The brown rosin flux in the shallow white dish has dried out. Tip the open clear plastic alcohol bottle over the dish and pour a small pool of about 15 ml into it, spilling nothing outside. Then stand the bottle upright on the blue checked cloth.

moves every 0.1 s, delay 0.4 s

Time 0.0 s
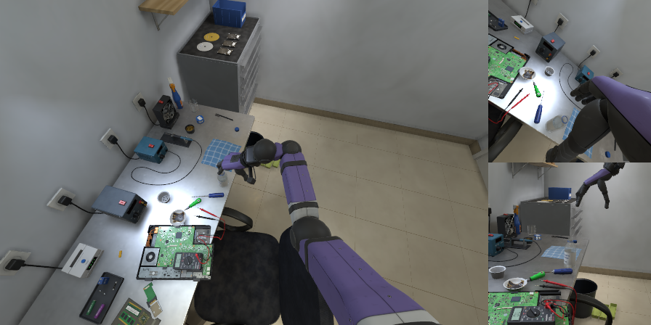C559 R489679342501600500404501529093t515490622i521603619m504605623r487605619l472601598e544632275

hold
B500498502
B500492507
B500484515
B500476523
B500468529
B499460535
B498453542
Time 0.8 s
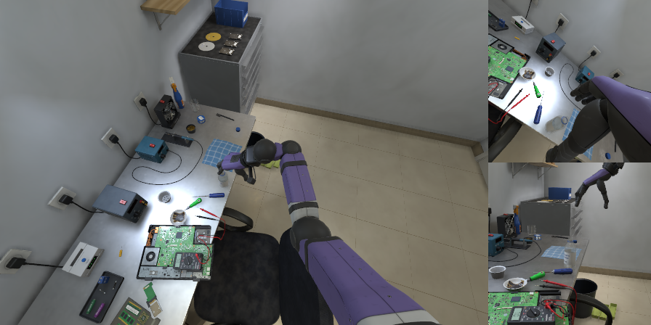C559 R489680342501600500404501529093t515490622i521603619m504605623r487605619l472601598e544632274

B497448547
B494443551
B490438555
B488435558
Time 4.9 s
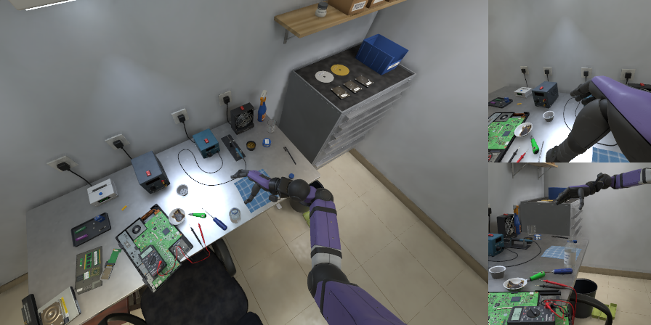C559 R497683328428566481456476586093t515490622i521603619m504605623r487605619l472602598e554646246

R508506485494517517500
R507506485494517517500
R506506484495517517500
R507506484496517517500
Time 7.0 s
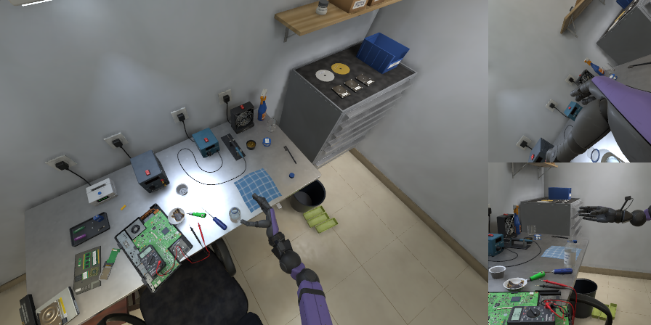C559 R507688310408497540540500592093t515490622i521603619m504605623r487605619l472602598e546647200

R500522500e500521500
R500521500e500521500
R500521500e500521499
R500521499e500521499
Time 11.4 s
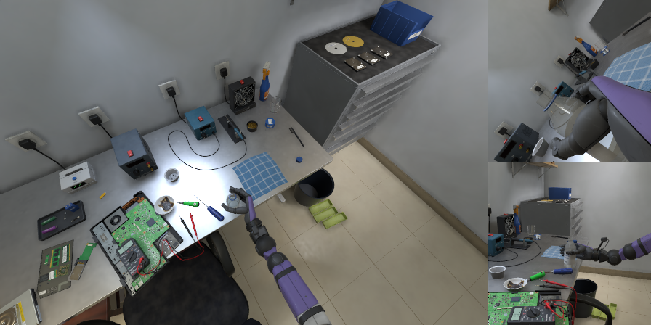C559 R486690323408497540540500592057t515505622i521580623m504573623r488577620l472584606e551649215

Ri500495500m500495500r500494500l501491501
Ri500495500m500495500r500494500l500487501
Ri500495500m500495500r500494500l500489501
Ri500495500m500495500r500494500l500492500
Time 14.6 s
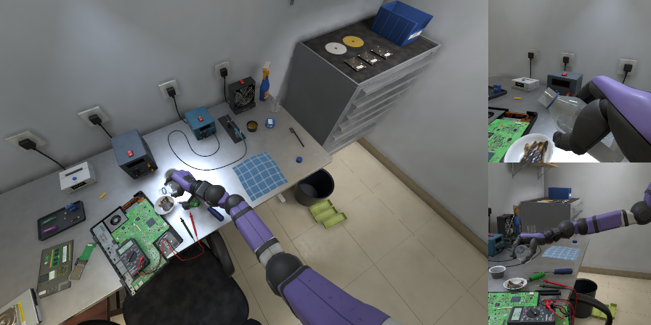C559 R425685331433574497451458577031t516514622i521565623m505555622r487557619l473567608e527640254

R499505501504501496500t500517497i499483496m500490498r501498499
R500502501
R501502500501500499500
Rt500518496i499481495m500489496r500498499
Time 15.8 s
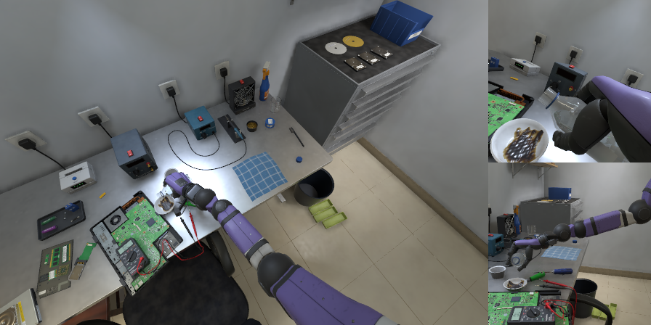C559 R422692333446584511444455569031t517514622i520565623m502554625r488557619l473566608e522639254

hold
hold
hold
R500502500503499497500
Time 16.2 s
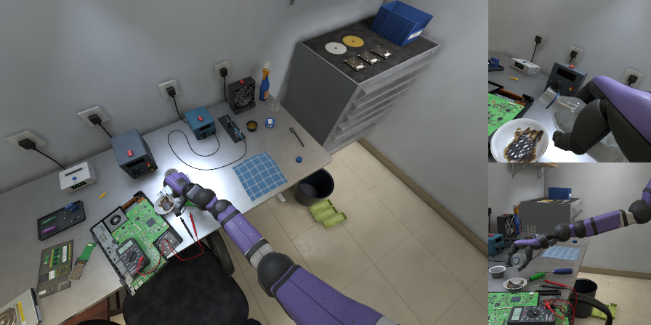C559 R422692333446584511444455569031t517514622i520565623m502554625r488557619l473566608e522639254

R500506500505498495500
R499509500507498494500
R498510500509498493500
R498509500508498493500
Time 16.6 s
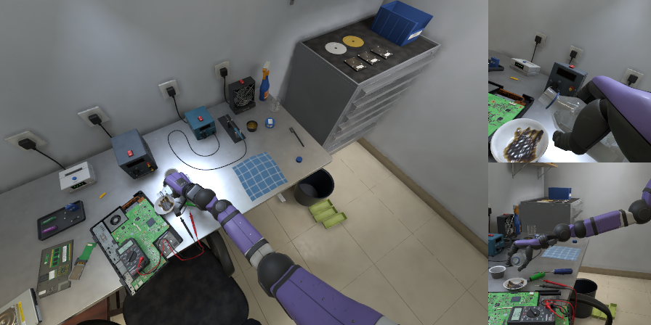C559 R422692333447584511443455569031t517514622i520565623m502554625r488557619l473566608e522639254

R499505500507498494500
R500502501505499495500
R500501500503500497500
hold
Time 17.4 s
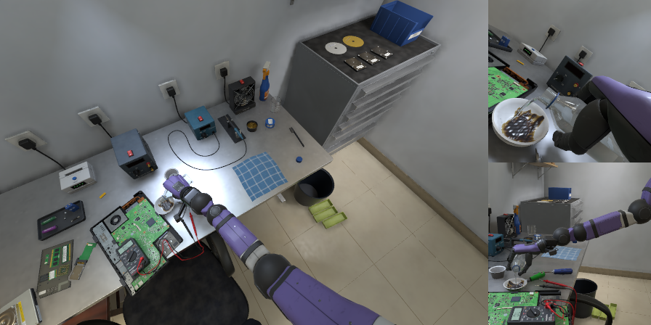C559 R422697333459588524433453558030t517514622i520565623m502554625r488557619l473566608e520638253

hold
hold
hold
hold
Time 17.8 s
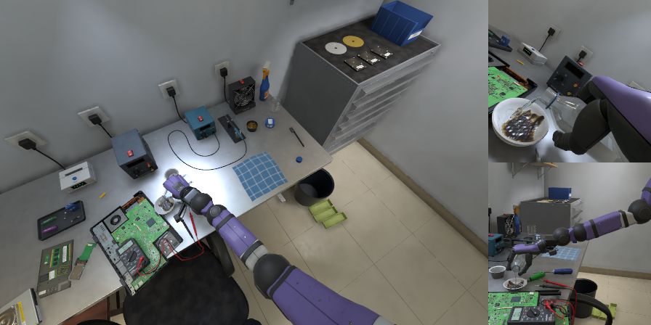C559 R422697333459588524433453558030t517514622i520565623m502554625r488557619l473566608e519638253

hold
hold
hold
hold
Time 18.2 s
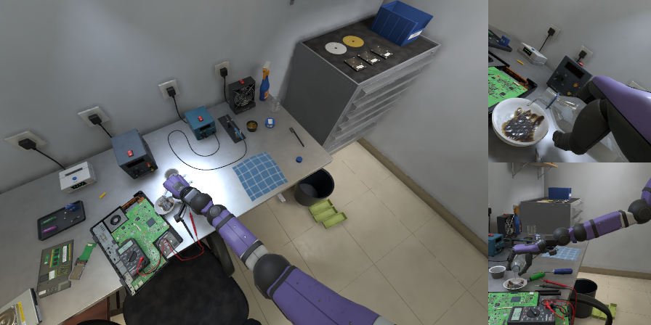C559 R422697333459588524434453558030t517514622i520565623m502554625r488557619l473566608e519638253

hold
hold
hold
R500498500497499503500
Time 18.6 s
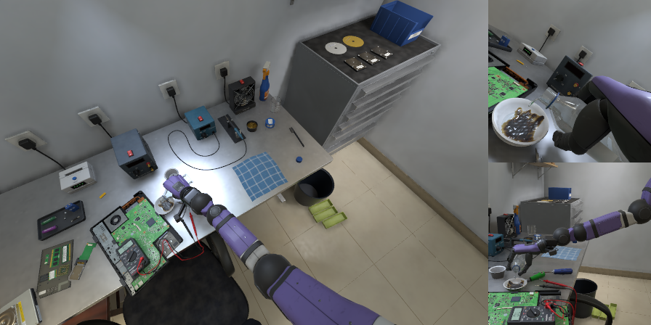C559 R422697333459588524434453558030t517514622i520565623m502554625r488557619l473566608e519638253

R500497500494499505500
R500496501494500505500
R499495500495500504500
R500492499493500506500
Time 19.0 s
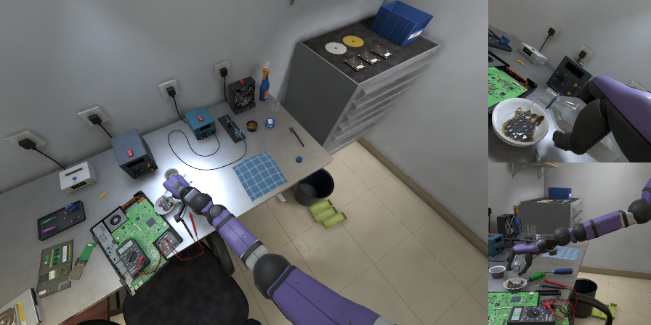C559 R422697333458588523434453558030t517514622i520565623m502554625r488557619l473566608e519638253

R500488500490500509500
R501486500488500511500
R503484500488500512500
R508484501488500512500
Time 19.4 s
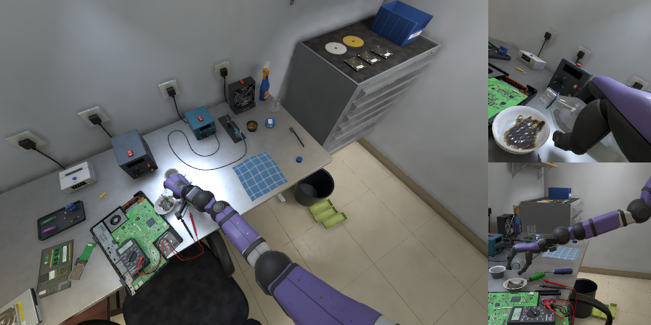C559 R422695333452586515437454562030t517514622i520565623m502554625r488557619l473566608e520638255

R513486503488500512500
R519486506489502514500
R525487508490503515500
R533490510492506517500
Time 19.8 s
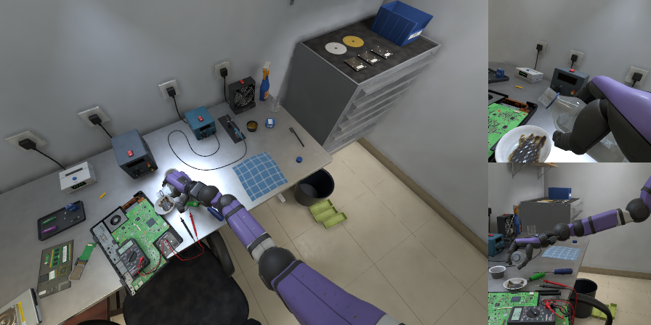C559 R422689332437578501445455570030t517514622i520565623m502554625r488557619l473566608e523638257

R540491514494509518500
R547493515495511519500
R552494517495513520500
R556496519495516520500
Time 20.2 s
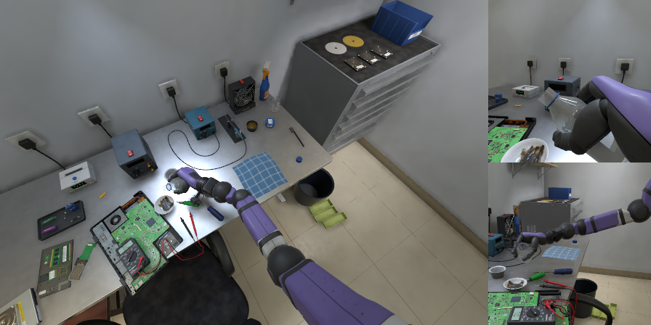C559 R431682335422562492458457579030t517514622i520565623m502554625r488557619l473566608e528639258

R559497520494517519500
R560498520494517518500
R560498521493518517500
R560500520492519517500
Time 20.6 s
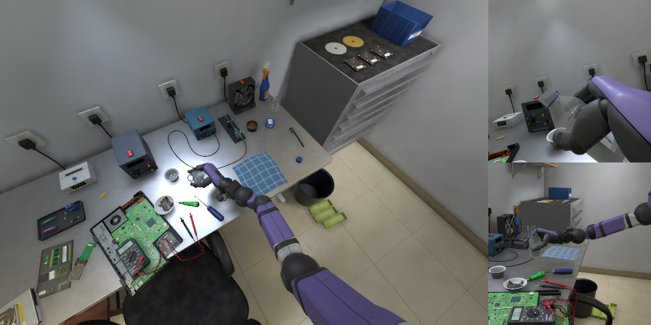C559 R451678342407536504486455588030t517514622i520565623m502554625r488557619l473566608e537642254

R559501519491519516500
R557503520491519514500
R554506519491520513500
R548511516491519510500
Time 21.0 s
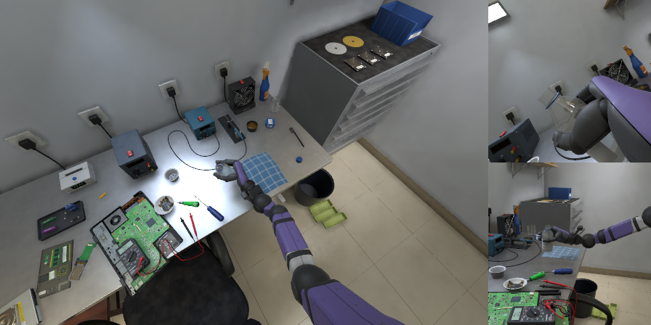C559 R478677352405512527522466591030t517514622i520565623m502554625r488557619l473566608e544645247

R539515513493516508500
R530517511495513505500
R520518510497510502500
R511517506498506501500
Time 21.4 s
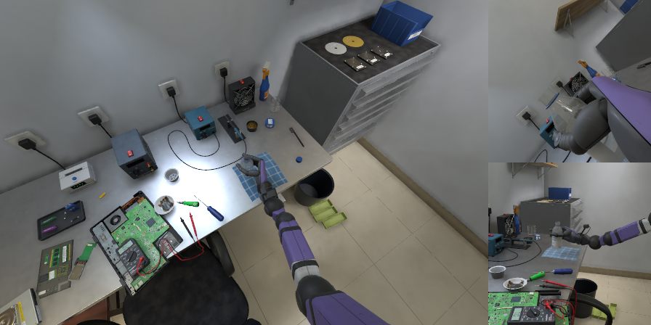C559 R503678361415498553552485584030t517514622i520565623m502554625r488557619l473566608e546647241

R505514503499503500500
R502508501
R501504500499501500500
R500502501
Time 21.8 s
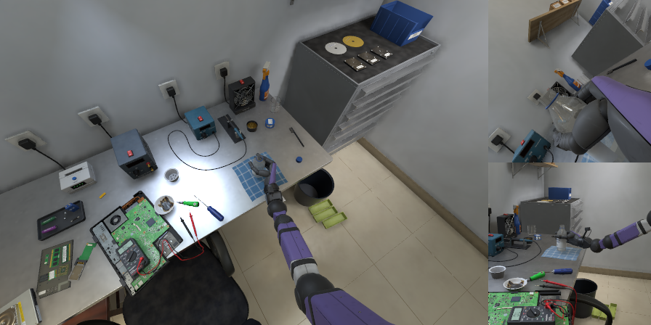C559 R515686365425497567567494574030t517514622i520565623m502554625r488557619l473566608e546647242

R499501501
hold
hold
hold
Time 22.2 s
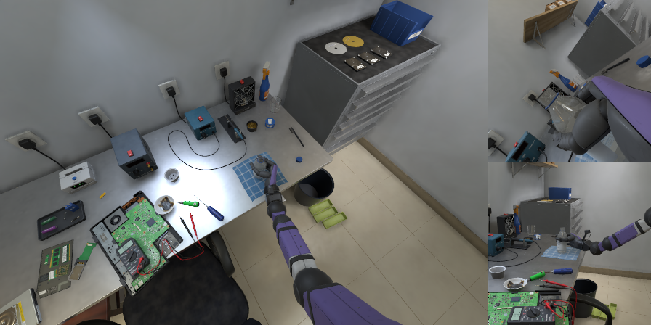C559 R516689366427497568568495573030t517514622i520565623m502554625r488557619l473566608e545646245

Rt500513498i500486497m502492497r500499500
Rt500505499i500495499m501497499
R500500499t500499500i500501500m500501500r500501500l500501500
Rt500498500i500501500m499502500r500502500l500502500
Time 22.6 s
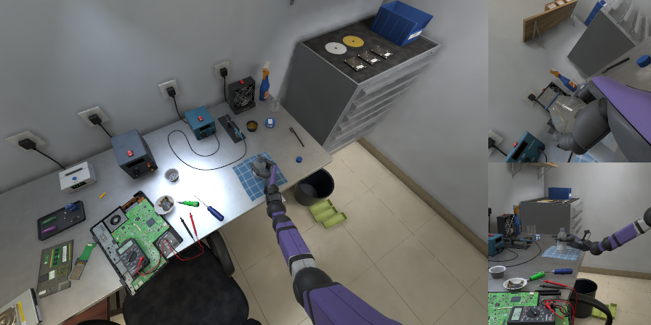C559 R516689366427497568568495573030t517514622i520565623m502554625r488557619l473566608e545646246

Rt499497500i500501500m499502499r500503500l500504500
Rt500496500i500503500m500503500r500504500l500505500
Rt499489499i500514499m500519498r499520500l500513499
Rt498480499i500525498m500529499r500525501l499520496
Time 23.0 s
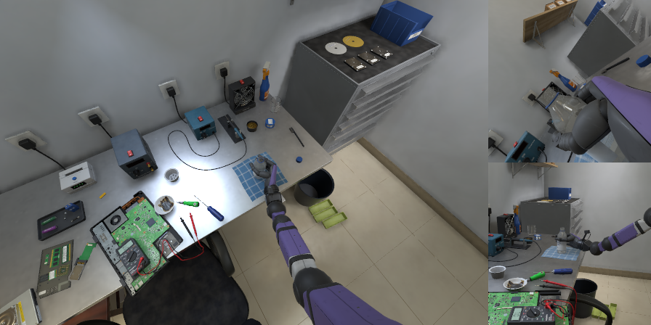C559 R516689365427497568568495573035t517513622i521569623m502556625r487558619l473567608e545646246

Rt498480499i500527496m501533498r500526501l500520495
Rt499489500i500522496m502526500r501529500l500518493
Rm502521499
Rl500508496
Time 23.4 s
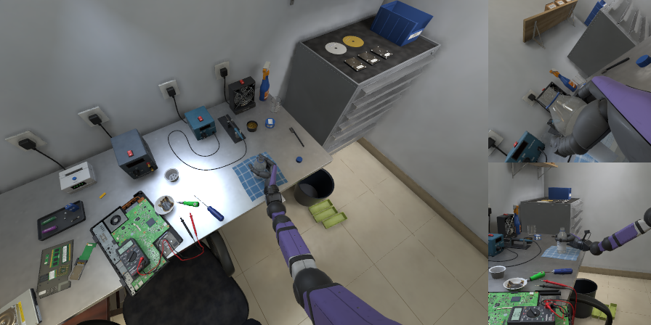C559 R516689365427497568568495573054t517504622i521577624m502568625r487571620l473577607e545646245

Rt500501500r500504498l499505497
hold
hold
hold
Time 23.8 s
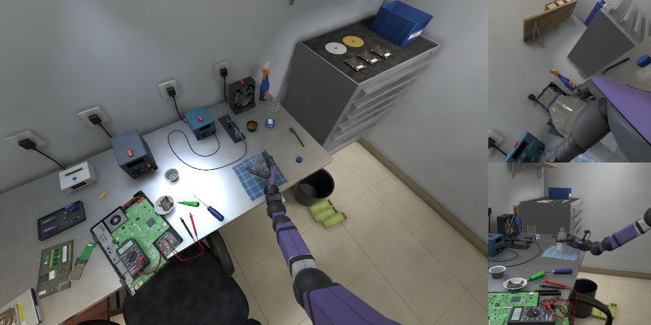C559 R516689365427498568568495573093t515489622i521603619m503602624r488603620l472598600e545646245

hold
hold
R500500499
hold
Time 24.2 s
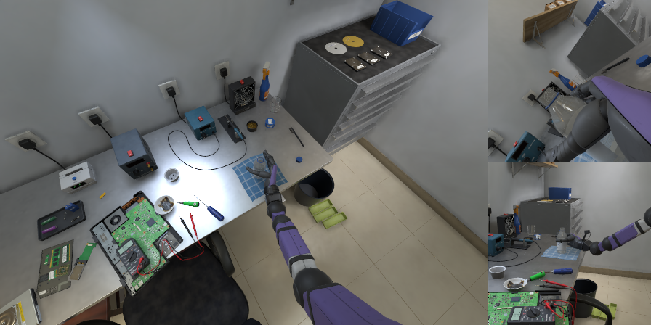C559 R516689365427498568568495573093t515490622i521604619m504605623r488605620l471602598e545646245

R499500499
hold
R500500499
hold
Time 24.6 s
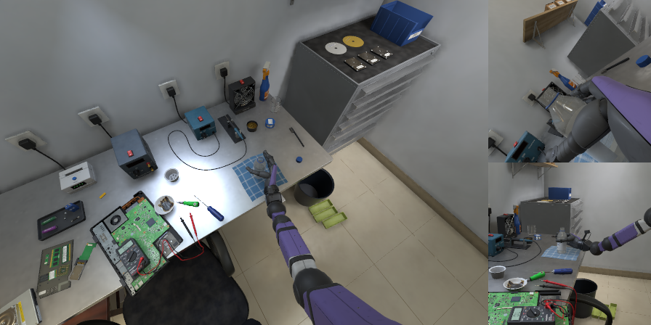C559 R516689365427498568568495573093t515490622i521604619m504605623r488605620l471602598e545646245

hold
R500500499
hold
R501500498
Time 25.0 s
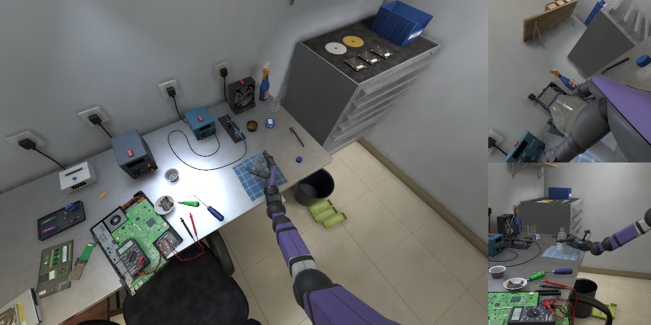C559 R516689365427498568568495573093t515490622i521604619m504605623r488605620l471602598e545646245

R503499498
R505499495
R507500493
R511499490
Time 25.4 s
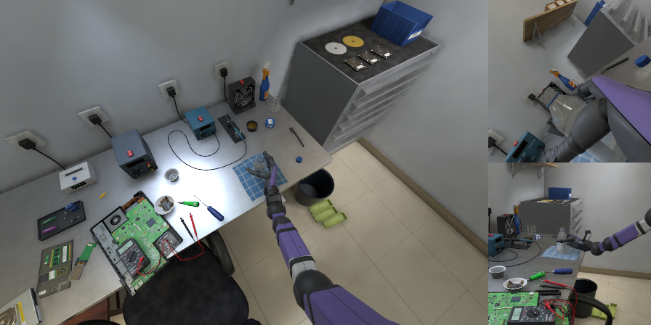C559 R516689365427498568568495573093t515490622i521604619m504605623r488605620l471602598e545646244

R516497486
R520495481
R524494477
R526491476501500500500
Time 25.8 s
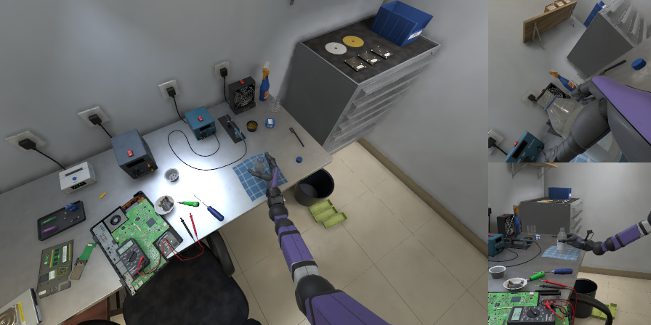C559 R518689362427498568568495573093t515490622i521604619m504605623r488605620l471602598e546647241

R527490475
R522491479
R517493484
R509496492
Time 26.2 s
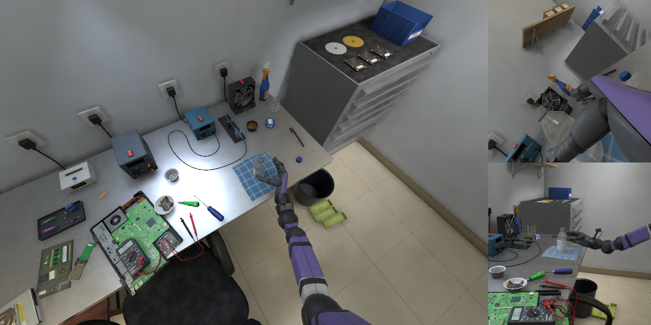C559 R528686354427498568568495573093t515490622i521604619m504605623r488606620l471602598e549649231

hold
hold
hold
hold
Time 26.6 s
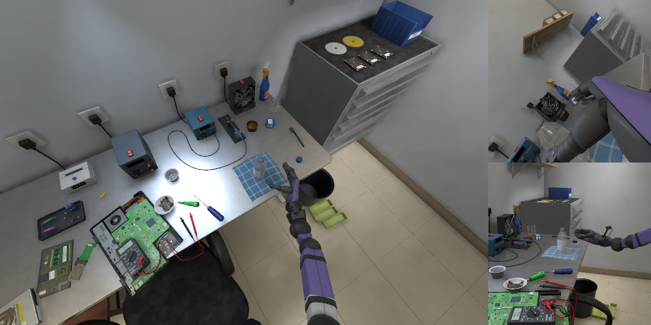C559 R537683345427497568568495573093t515490622i521604619m504605623r488606620l471602598e549649220

hold
hold
hold
hold
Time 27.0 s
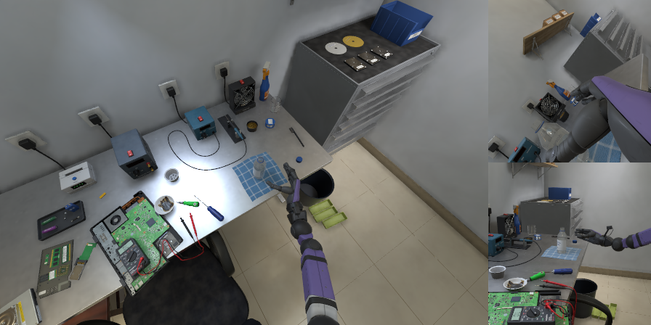C559 R537683345427497568568495573093t515490622i521604619m504605623r488606620l471602598e549649220

hold
hold
hold
hold
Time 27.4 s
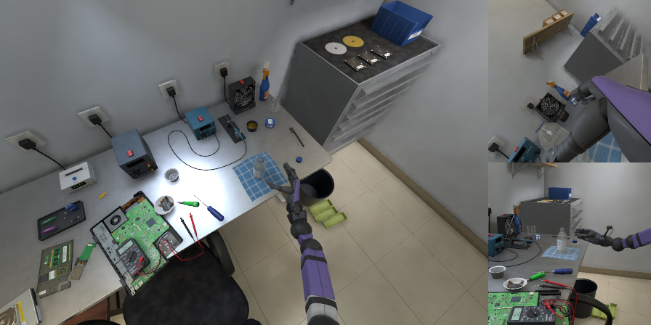C559 R537683345427497568568495573093t515490622i521604619m504605623r488606620l471602598e549649220

hold
hold
hold
hold
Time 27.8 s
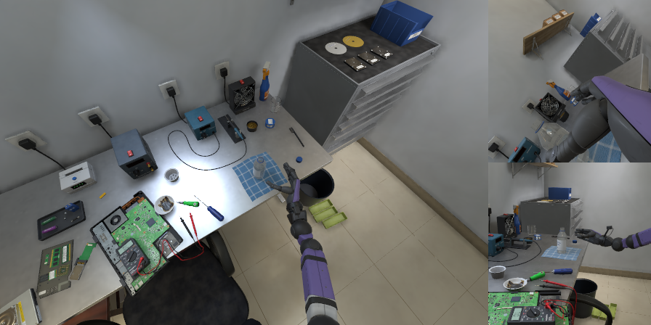C559 R537683345427497568568495573093t515490622i521604619m504605623r488606620l471602598e549649220

hold
hold
hold
hold
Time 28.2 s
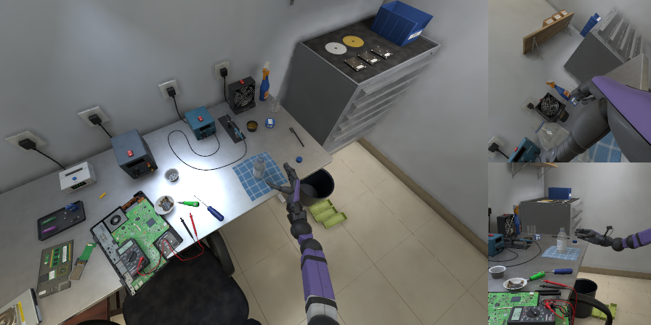C559 R537683345427497568568495573093t515490622i521604619m504605623r488606620l471602598e549649220

done
